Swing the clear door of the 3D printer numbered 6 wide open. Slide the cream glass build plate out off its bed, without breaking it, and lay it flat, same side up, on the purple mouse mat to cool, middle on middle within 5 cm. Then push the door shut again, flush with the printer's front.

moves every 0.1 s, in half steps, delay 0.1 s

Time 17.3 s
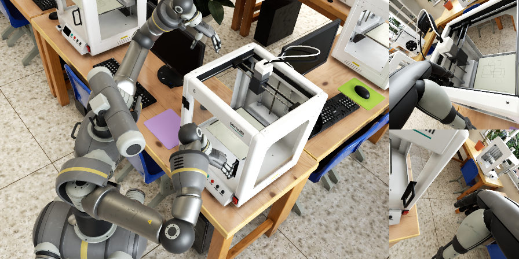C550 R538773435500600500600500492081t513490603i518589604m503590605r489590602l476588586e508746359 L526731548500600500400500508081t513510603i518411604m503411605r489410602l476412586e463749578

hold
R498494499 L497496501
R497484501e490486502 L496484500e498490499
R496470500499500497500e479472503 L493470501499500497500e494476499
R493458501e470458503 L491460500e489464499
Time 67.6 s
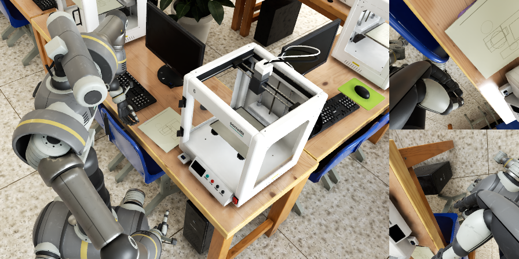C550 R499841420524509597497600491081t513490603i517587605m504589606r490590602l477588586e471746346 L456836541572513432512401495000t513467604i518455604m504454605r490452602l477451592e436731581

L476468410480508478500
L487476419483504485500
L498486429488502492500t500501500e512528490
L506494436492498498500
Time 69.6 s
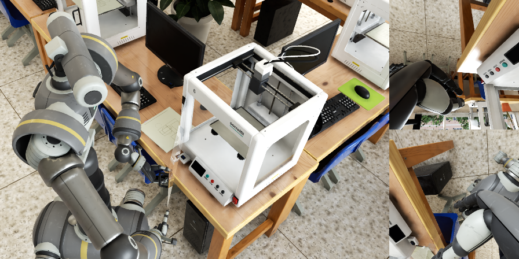C550 R499841420524509597497600491081t513490603i517587605m504589606r490590602l477588586e471746345 L502827465599486505486414550003t512469604i518453606m504453605r490453602l477451592e453779544

L592498495487464498500e527520446
L591498501487464498500e527516446
L586498507488464496500e525512450
L583498513490464497500
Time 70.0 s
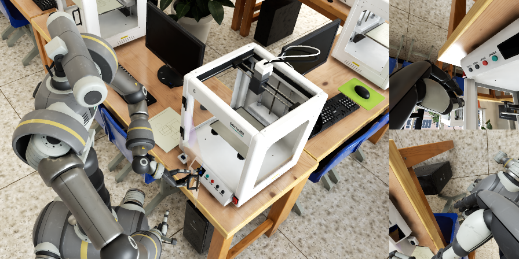C550 R499841420524509597497600491081t513490603i517587605m504589606r490590602l477588586e471746345 L521827465594487533471419552003t512469604i518453606m504453605r490453602l477451592e458784533

L577498516491466495500
L569500519493468496500
L559500521495474497500
L550498521495478497500
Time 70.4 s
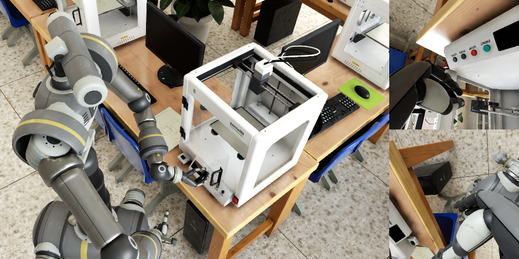C550 R499841420524509597497600491081t513490603i517587605m504589606r490590602l477588586e471746345 L537827470582487555456423547003t512469604i518453606m504453605r490453602l477451592e463785523

L539498520496482498500
L531498518496486498500
L525500517498490499500
L521500515498494499500
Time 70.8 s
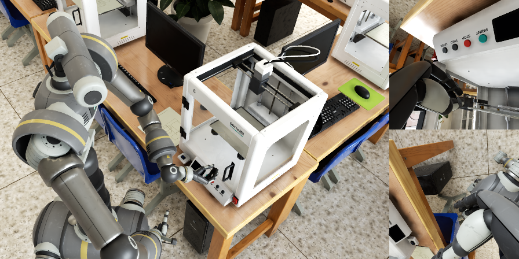C550 R499841420524509597497600491081t513490603i517587605m504589606r490590602l477588586e471746345 L544827474575487565449425543003t512469604i518453606m504453605r490453602l477451592e466785518

L521500515498496499500
L522498518501496498500
L526496524501494498500
L530494529501494498500i500495501
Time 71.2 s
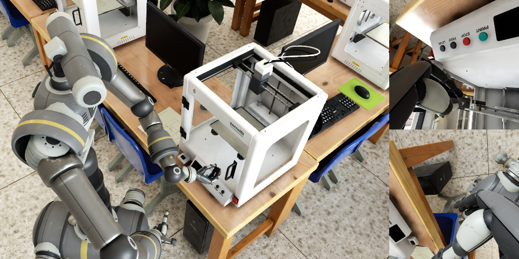C550 R499841420524509597498600491081t513490603i517587605m504589606r490590602l477588586e471746345 L546827475573488568448426543001t512469604i518457604m504454604r490453602l477451592e467785517

L530494529i500494502m499499502
Li500492503m499498502
L521494524502498496500i500492503
Li500491503m500496502
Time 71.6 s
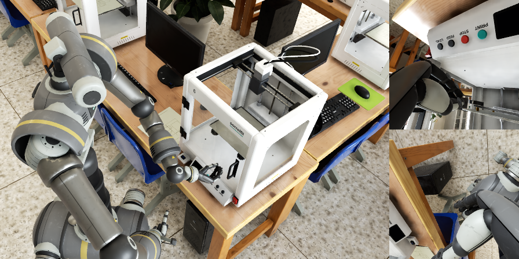C550 R499841420524509597498600491081t513490603i517587605m504589606r490590602l477588586e471746345 L548828476571489569447426542000t512469604i517458603m503455604r490453602l477451592e468785516

L519492521t501499500i500490503
Li500489504m500495503
Li500488504
Li501487504
Li501486504m499495503
L520494522
Li501485504m499494503
Li501484504
Li501483504
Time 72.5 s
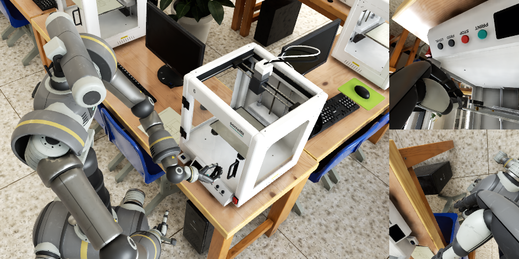C550 R499841420524509597498600491081t513490603i517587605m504589606r490590602l477588586e471746345 L548827476571488569447426542000t513468604i517456604m503454605r490453602l477451592e468785516

Lm500493503
Li501482504m500493504
Li501481504
Li501481504m500493504
Li501480504
Lt500501500i501480504m500492504
Li501479504
Lm499492504
Li501479504
Li501478504
hold
Li501477504m499492504
hold
L516496517t500503500i501473504m499488504r500497500l500497500
L499496506t500506500i501468502m499483503r500493500l500494500
L480498495t500509500i500463500m500479502r500491500l499491500
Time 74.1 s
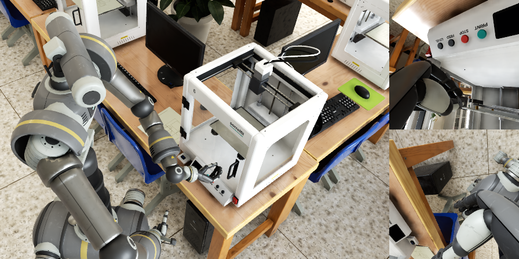C550 R499841420524509597498600491081t513490603i517587605m504589606r490590602l477588586e471746345 L547827476571488569447426542006t513470604i517452606m503450606r490451602l477450592e468785516

L463500488503504499500t500511500i500466496m500480499r500490500l499489500e488504510
L443498485502508501500t500512500i499488496m501494497r500489500l500489500
L427492490500512500500t500512500i500508500m500499498r500488500l500488500
L418490499500518500500t500512500i500511501m500499499r500488500l500490500
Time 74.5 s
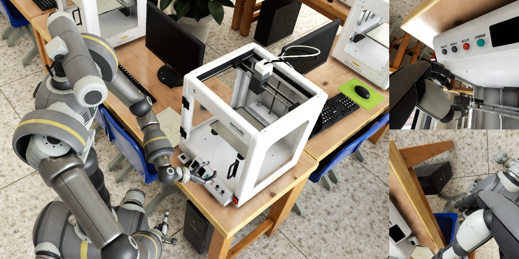C550 R499841420524509597497600491081t513490603i517587605m504589606r490590602l477588586e471746346 L538826474573487567448426543046t513483604i517417604m503431606r490438602l477436592e465786518

L413490508500522500500t500511500i500505501m500494500r500489500l500491500
L410490510501522498500t500511500i500497500m500491500r500489500l501492499
L407490511501522498500t500511500i500492500m500489500r500489500l501492498
L421490510500520500500t500512500i500490500m500489500r500490500l500491496e470486550
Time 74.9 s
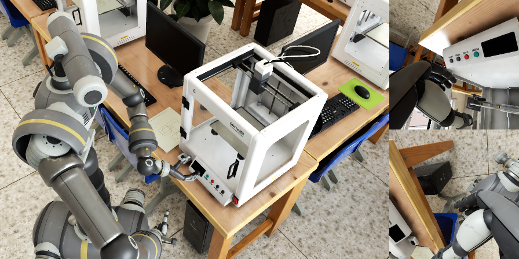C550 R499841420524509597497600491081t513490603i517587605m504589606r490590602l477588586e471746346 L520824475583487555455426551060t513497605i517423605m503424605r490424602l477424591e456786530

L459494506t500511499i500491500m500489500r500492500l499491496e488490528
L490498502t500508499i500493499m500492500r500491500l499491496
Lr500494500
hold
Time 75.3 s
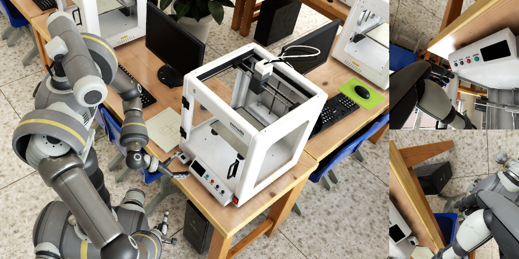C550 R499841420524509597497600491081t513490603i517587605m504589606r490590602l477588586e471746346 L512823476586488549459426554081t513509604i518412605m503411606r489412602l477414587e452784537

hold
hold
hold
hold
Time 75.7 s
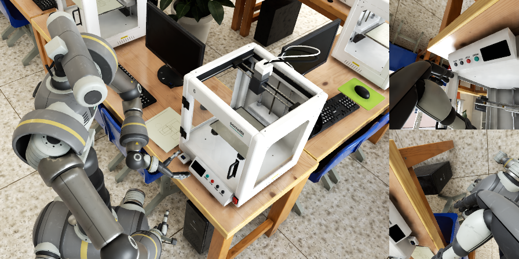C550 R499841420524509597497600491081t513490603i517587605m504589606r490590602l477588586e471746346 L512823476586487549459426554081t513510603i518411604m503411606r489410602l477414587e452784537

hold
hold
hold
hold
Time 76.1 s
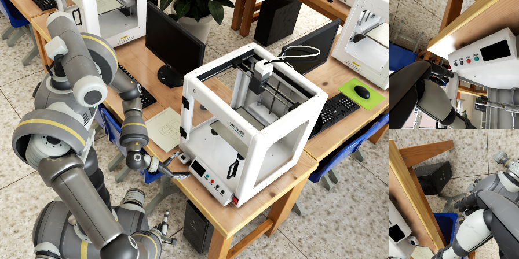C550 R499841420524509597497600491081t513490603i517587605m504589606r490590602l477588586e471746346 L512823476586487549459426554081t513510603i518411604m503411606r489410602l477414587e452784537

hold
hold
hold
hold
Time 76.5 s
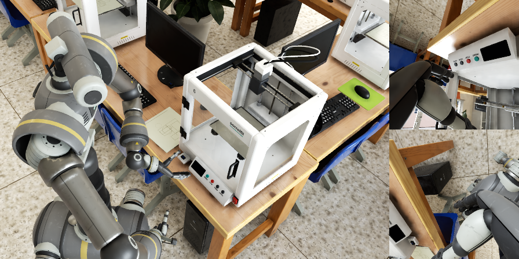C550 R499841420524509597497600491081t513490603i517587605m504589606r490590602l477588586e471746346 L512823476586487549459426554081t513510603i518411604m503411606r489410602l477414587e452784537

done
